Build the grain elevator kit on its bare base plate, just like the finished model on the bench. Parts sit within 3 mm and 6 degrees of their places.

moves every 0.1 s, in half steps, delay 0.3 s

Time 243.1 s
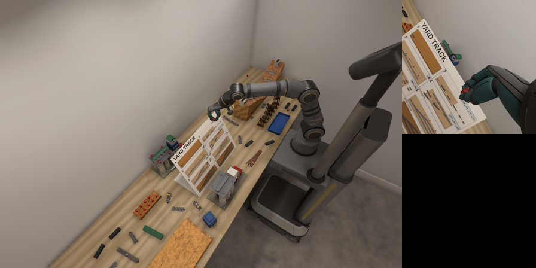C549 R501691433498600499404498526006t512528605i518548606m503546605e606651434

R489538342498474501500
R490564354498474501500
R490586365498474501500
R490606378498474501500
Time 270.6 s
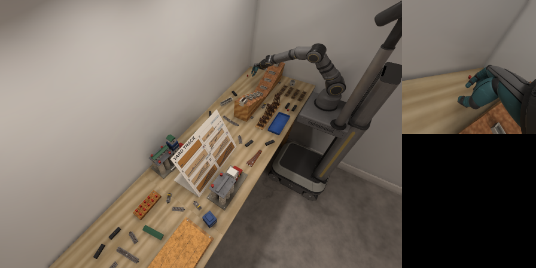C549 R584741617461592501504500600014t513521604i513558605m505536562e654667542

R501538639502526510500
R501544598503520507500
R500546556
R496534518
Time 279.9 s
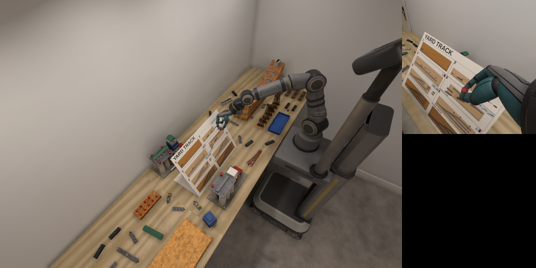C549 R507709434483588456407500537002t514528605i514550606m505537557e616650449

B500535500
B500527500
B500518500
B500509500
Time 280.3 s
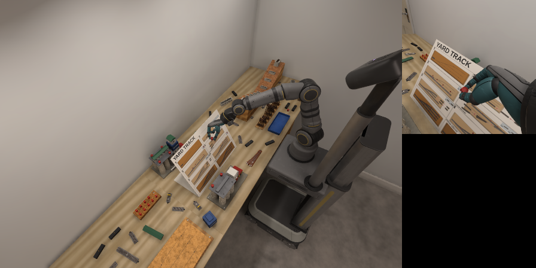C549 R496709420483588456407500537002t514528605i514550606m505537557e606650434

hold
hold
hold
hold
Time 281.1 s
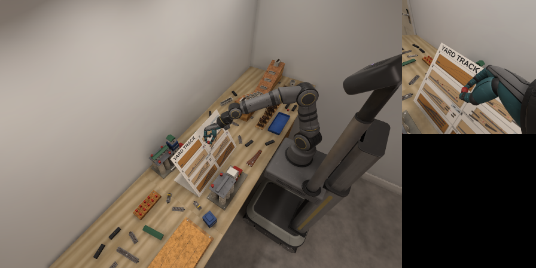C549 R493709415483588456407500536002t514528605i514550606m505537557e603650430

R535534361499440503500
R538542351499438503500
R541554352498440501500
R541560354496444501500
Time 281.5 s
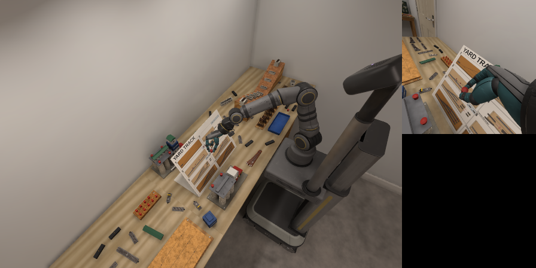C549 R498712397494588453400499510002t514528605i514550606m505537557e601651432

R541566359496446501500
R538566368496450501500
R529566406498464501500
R516558447500480500500
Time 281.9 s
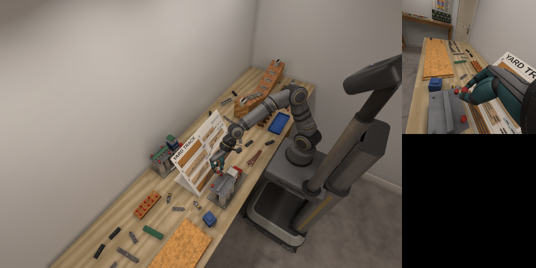C549 R505722371510588453403498475002t514528605i514550606m505537557e591656436

R506540483
hold
hold
hold
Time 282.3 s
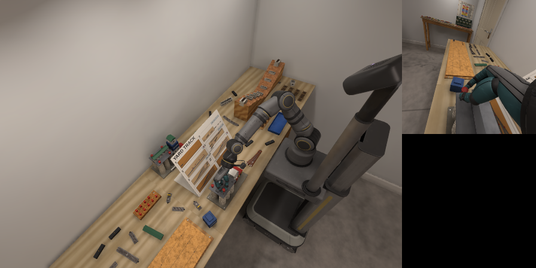C549 R509732358518587455409498459002t514528605i514550606m505537557e581662435

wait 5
R500508504501502497500
R498516505503504497500
R498522505
R499522503501502497500
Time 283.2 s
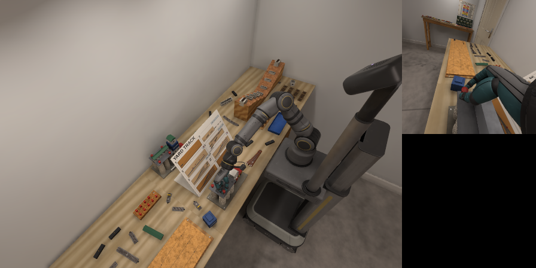C549 R509733358518587455409498460002t514528605i514550606m505537557e581662435

R501520502
R501516502
R501510502
hold
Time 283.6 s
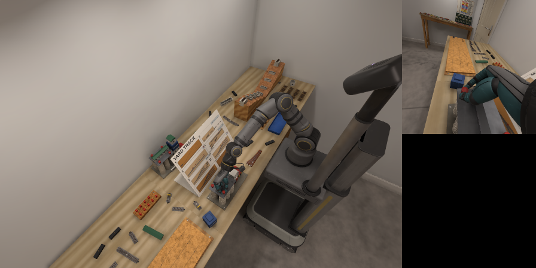C549 R509737359519588456408500461002t514528605i514550606m505537557e579663434

hold
hold
hold
Rt501504499i500497499
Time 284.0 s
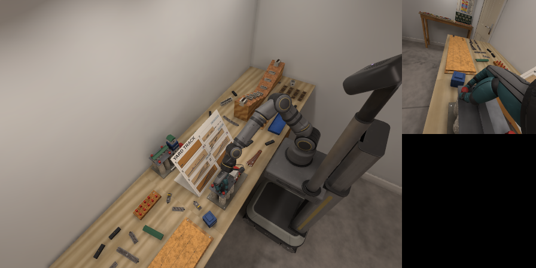C549 R509738359519588456408501461002t514528605i514550606m505537557e579664434

Rt500501500i500499500
Rt500499500i500501500
Rt500499500
Rt500498500i500502500
Rt500497500i500503500
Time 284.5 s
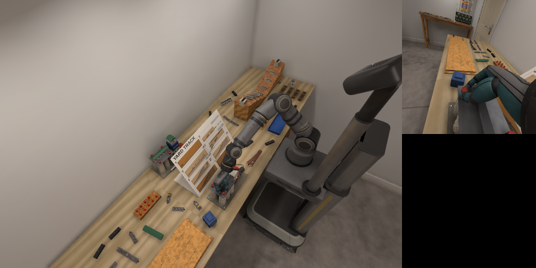C549 R509738359519588456408501461003t514528605i513550606m505537557e579664434

Rt500494500i500507500m500500501
Rt499494500i499507500m500500502
Rt499494500i499506500m500501503
Rt498496499m500500502
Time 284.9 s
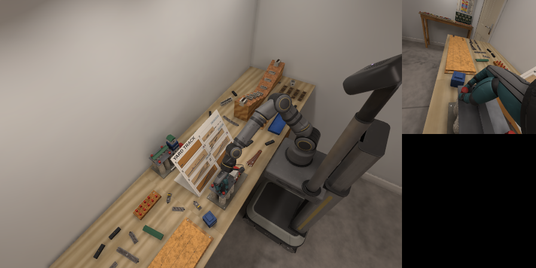C549 R509739359519588456408501461006t514526605i514552605m505537557e579664434

R501498502m500500502
R501486502i499502500m500500502
R499474503t500504499i500498499
R499464503t500506500i500495499m500500499
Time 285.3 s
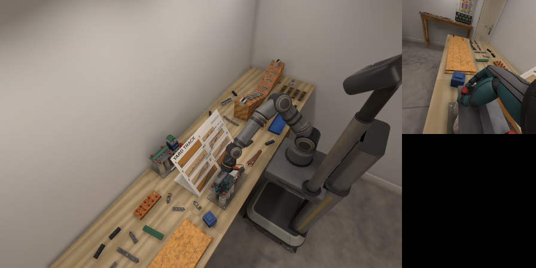C549 R509738359519588456408501461015t513520604i513558605m505537560e579664434

R501464504t501506500m500500498
R501474504t500498501i500502501m500500501
Rt500501500i500498500m500500501
Rt500498501i500501501m500500502
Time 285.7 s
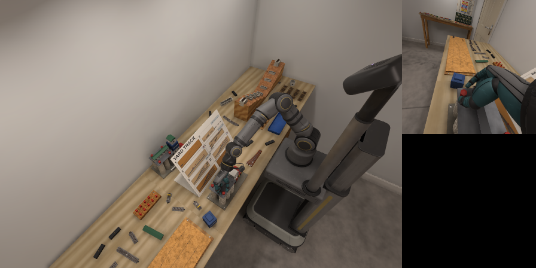C549 R508734359519588456408501461010t513523604i513556605m505537561e581662434

hold
Ri500501500m500500501
hold
Rt500496501i500505501m500500503
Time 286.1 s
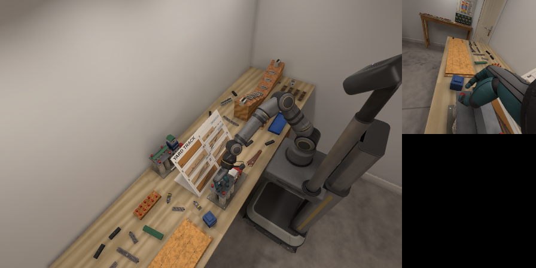C549 R509732359519588456408501461011t513522605i513556605m505537562e582661434

Rt500488501i500512501m499504519
Rt500477500i502524501m498523537
R501498502t500474499i504526499m497544538
Ri504519497m499544524
Rt501489498i503510497m500530507
Rt500493498m501514500
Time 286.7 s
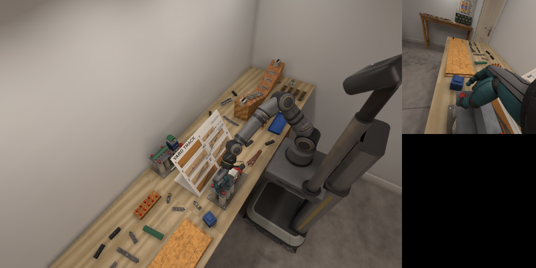C549 R508732359519588456408501461040t513507606i514574607m504546591e582661434

Rt500496499m500509500
R500500500t500505501i501500500m500497500
R502502482505496502500t500509501i500494500m500495500
R502508461511492507500t500508501i500492500m500490500
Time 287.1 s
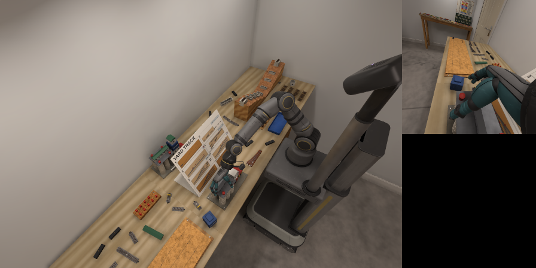C549 R508732359519588456408501461080t513491604i517585605m503585605e582661434

R501518423524484512500t500505500m500495500
R497528394535478519500t500503500i500499499m500496500
R476534385544472526500t500503500i500501500m500499500
R452538396545468530500t500505500i500499500m500498500
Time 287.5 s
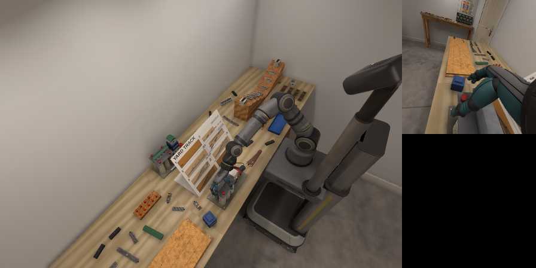C549 R509733355519590460409500459067t513499605i517578606m503580605e580661428

R420544430541470529500t500501500i500499500m500499500
R403550464536474527500t500503500i500497500m500498500
R420552492525484521500t500499500i501500500m500501500
R454550502i500501500m500501500
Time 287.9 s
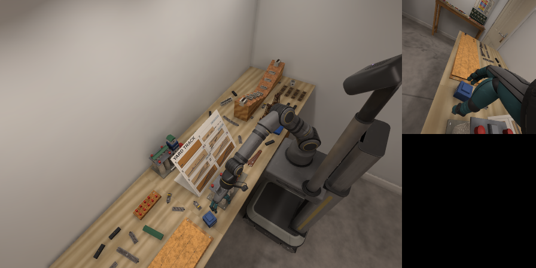C549 R503739337510598486417500444062t513503605i517577606m503577605e573667407

R482534504t500498500m500501500
R495516504
hold
hold
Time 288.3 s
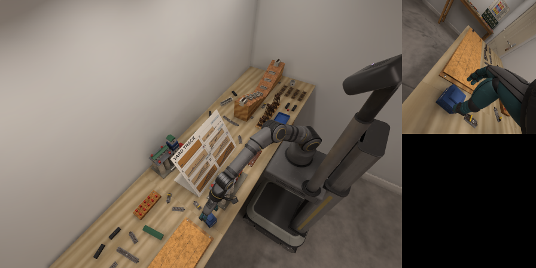C549 R491748334500600500423500436062t513503605i518577606m503577605e567677400

hold
R500512504
R500526504
R500546504
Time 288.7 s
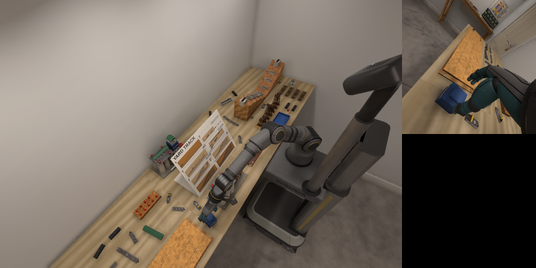C549 R490750334500600500423500436063t513502605i517577606m503577605e567677400

R501554502t500502500i500498500m500497500
R501554502t500504500i500496500m500495500
R501542502
R499526503t500504500i500496500m500495500
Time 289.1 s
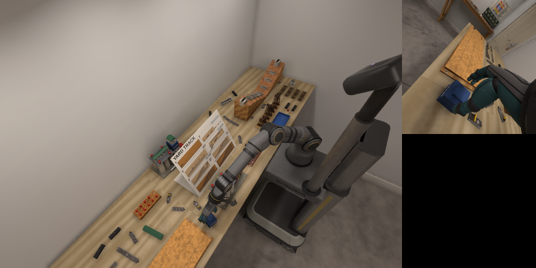C549 R490756335500600500423500436062t513502605i517577606m503577605e565680400

Rt500504500i500496500m500495500
R501502502t500504500i500496500m500495500
Rt500504500i500496500m500495500
Rt500504500i500495500m500495500
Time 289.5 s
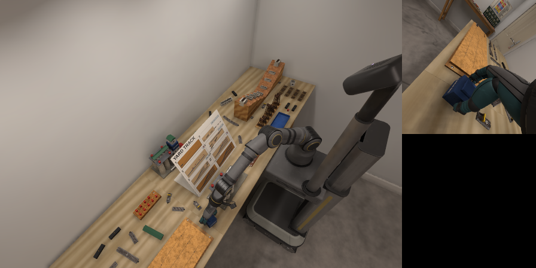C549 R490762335500600500423500436052t513506605i517572605m503571605e564682399

Rt500499500m500500499
Rt499500500i501500500m500499500
R501496502t500505500i500498500m500498500
R501482502t500511499i500496499m500496499
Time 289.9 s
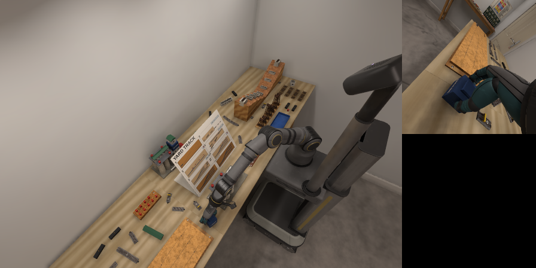C549 R490762335500600500423500436047t513508605i517568606m503568606e564682399

R501464502t501513499i500494499
R501452502m500496499
R501450502i500493499m500494499
R501464502
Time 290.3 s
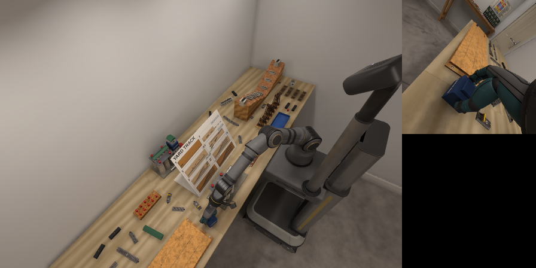C549 R490760335500600500423500436046t513509605i518568605m503568605e564681399

R499480503
hold
hold
hold
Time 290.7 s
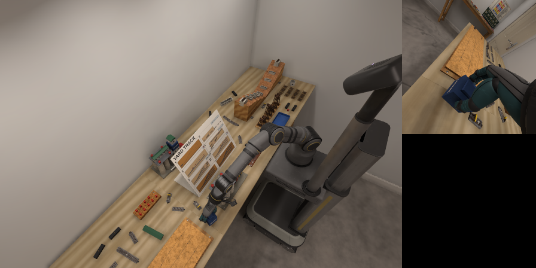C549 R490753335500600500423500436045t513509605i518567605m503567605e566678400

hold
hold
hold
R503500501
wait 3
R503480507500498500500
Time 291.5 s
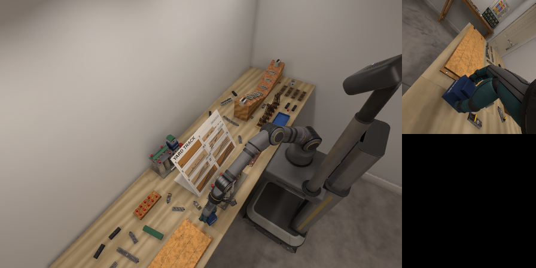C549 R490754335500600500423500436045t513509605i518567605m503567605e566678400

R508456514
R514414527500496500500
R521382539500494500500e530442551
R528362551500490500500
R535362566500490500500
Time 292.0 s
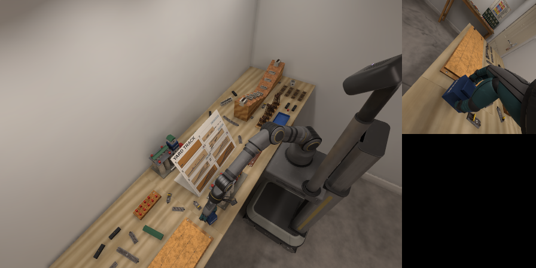C549 R491749336500600500423500436045t513509605i518567605m503567605e568675402

R545378586502488499500
R555402607502486499500
R565438627501484497500
R571470638501482497500
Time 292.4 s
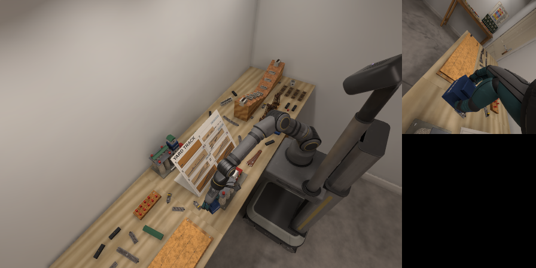C549 R496727345499600500427499432045t513509605i518567605m503567605e576663414

R576500640501482497500
R580522639502482499500
R580544628502482499500
R576560612502484499500
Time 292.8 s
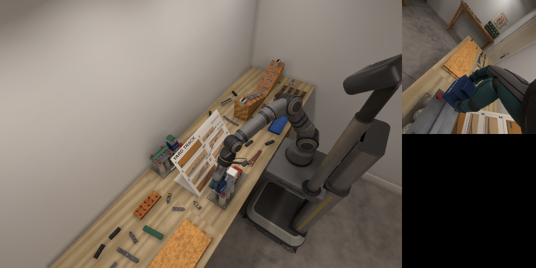C549 R507717366499600501434500425045t513509605i518567605m503567605e591653427

R555564578501488497500
R531560542
R512540515
hold
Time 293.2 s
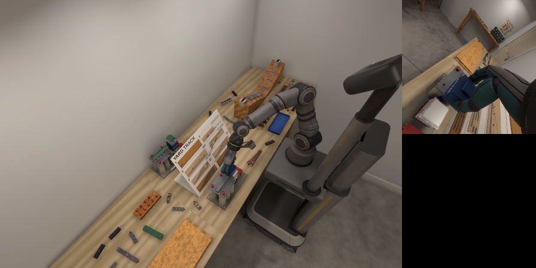C549 R520725387499600502441501419045t513509605i518567605m503567605e603650434

hold
hold
hold
R499506503
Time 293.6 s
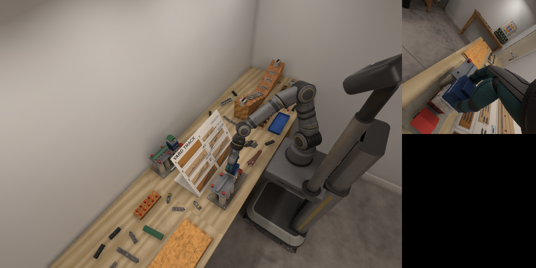C549 R523731390500600502443502418045t513509605i518567605m503567605e602651437

R499514503
R499520503
R501520502
R501518502
R501516502
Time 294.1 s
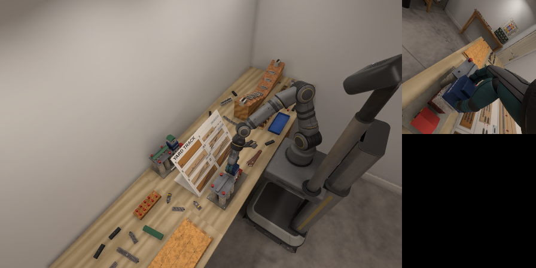C549 R523733390500600502443502418045t513509605i518567605m503567605e601652437

hold
hold
hold
hold
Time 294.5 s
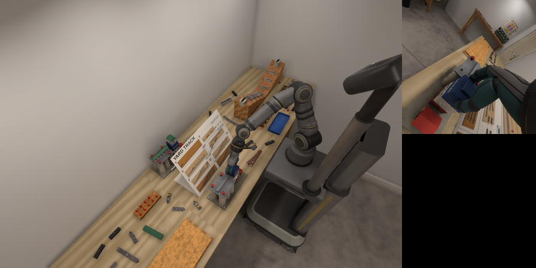C549 R523736390500600502443502418045t513509605i518567605m503567605e600653438

Rt500506500i500497500m500497500
Rt500499500i500499500m500499500
Ri500501500m500501500
Rt500499500i500502500m500502500
Rt500499500i500503500m500503500
Rt500497500i500503500m500503500
Rt500495500i500506500m500507500
Rt500497500
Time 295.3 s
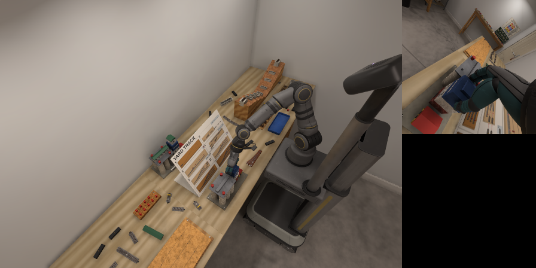C549 R523736390500600502443502418050t513507605i518569605m503569605e600653438

hold
hold
R499490503t499500500i500501500
R499474503
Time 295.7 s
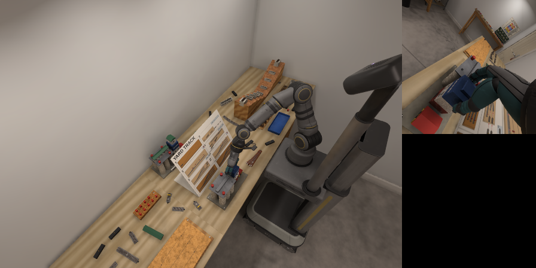C549 R523736390500600502443502418059t513503605i518575605m503575605e600653438

R493450511t500505500i500493500m500494500
R483426523500502500500t500511500i500487500m500489500
R471428554498504501500t500511500i500487500m500488500
R462454591498508501500t500510500i500489500m500488500
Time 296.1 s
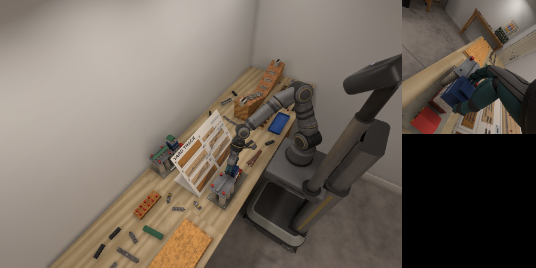C549 R522733390500600502443502418058t513504605i518574605m503575605e601652437

R467482623498510501500t500509500i500495500m500495500
R483498643500510500500t500503500i500496500m500495500
R504502648500510500500t500503500
R522502648500510500500t500502500i500498500
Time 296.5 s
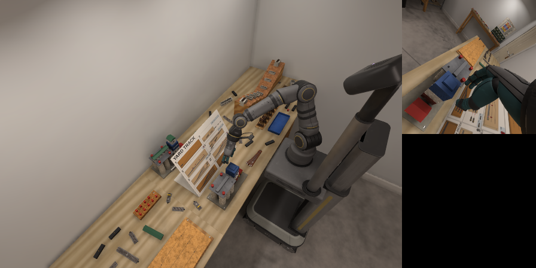C549 R517723403499600501440501420031t513516605i518560605m503561605e603652440

R532500642500510500500t500507498i500495499m500497499
R538500635500510500500t500502500i500499500m500499500
R536500617500510500500i500501500
R529500589499508498500m500501500
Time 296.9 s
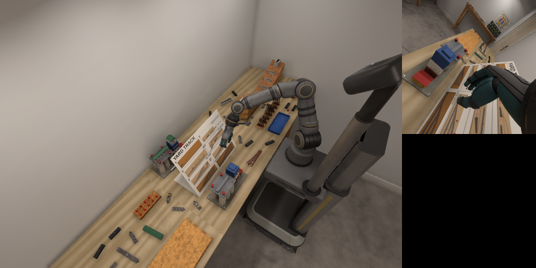C549 R519724429499600501435500424024t513520605i518557605m503558605e609654447

R520500554499506498500
R510500526
hold
hold
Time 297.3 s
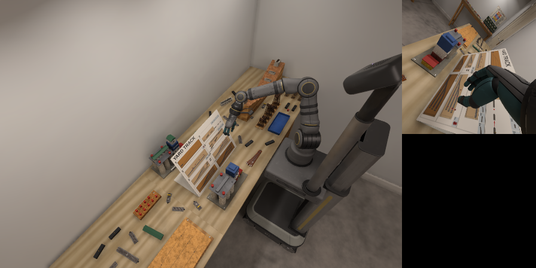C549 R524724445500600500431500427024t513520605i518558605m503558605e614656450

hold
hold
hold
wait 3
B499496500
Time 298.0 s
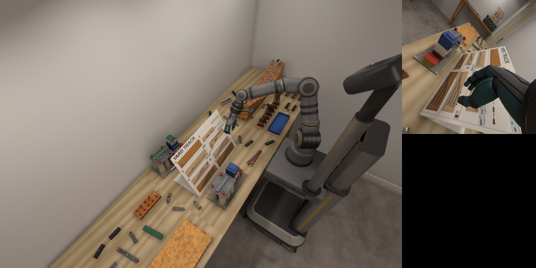C549 R525724447500600501431501428025t513520605i518558605m503558605e614656451

B496486500
B491471500
B487457500
B484447500
R503498501 B483443500
B484444500
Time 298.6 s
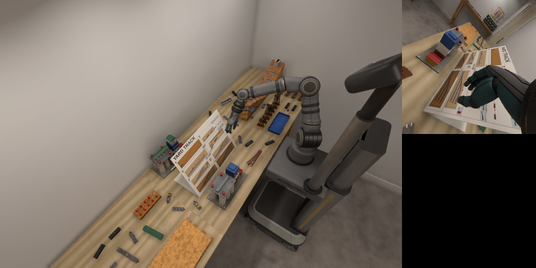C549 R531724451500600501431501428025t513520605i518558605m503558605e623656457

B486450499
B488460499
B492473500
hold
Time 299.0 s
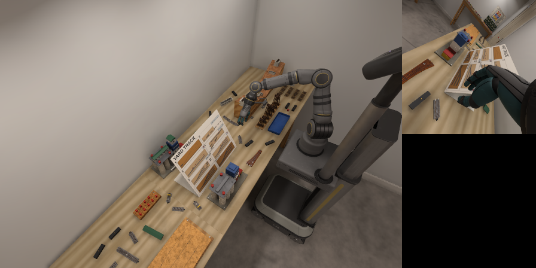C549 R550724466500600501431500428025t513520605i518558605m503558605e641656471

R495500498502500499500
hold
hold
hold
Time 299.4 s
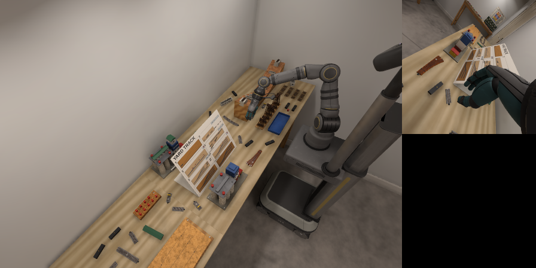C549 R558724472500600500431500428025t513520605i518558605m503558605e647655476

R501500502
hold
hold
hold
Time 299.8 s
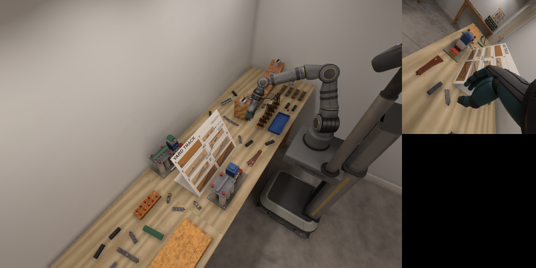C549 R558724472500600501431501428025t513520605i518558605m503558605e647655475

R514500514
R530500534500502500500
R558498564500506500500
R582498587500508500500
R601500603500510500500
R609500608500510500500
